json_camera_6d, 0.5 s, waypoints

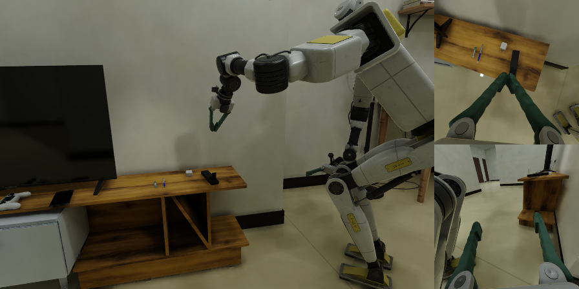R 599 198 1555, -78 29 -55, -62 -24 75, 124. L -17 -78 1247, -29 77 57, 92 5 39, 0. Camera 988, -3 -97 -24
{"right": {"position": [0.599, 0.198, 1.555], "rotation": [-0.077, -0.927, -0.368, -0.618, -0.245, 0.747], "gripper": 0.124}, "left": {"position": [-0.017, -0.078, 1.247], "rotation": [-0.271, -0.640, 0.719, 0.918, 0.053, 0.394], "gripper": 0.000}}

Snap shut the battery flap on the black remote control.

{"right": {"position": [0.600, 0.315, 1.587], "rotation": [-0.071, -0.924, -0.375, -0.617, -0.255, 0.744], "gripper": 0.124}, "left": {"position": [-0.015, 0.037, 1.276], "rotation": [-0.271, -0.643, 0.717, 0.917, 0.053, 0.395], "gripper": 0.000}}
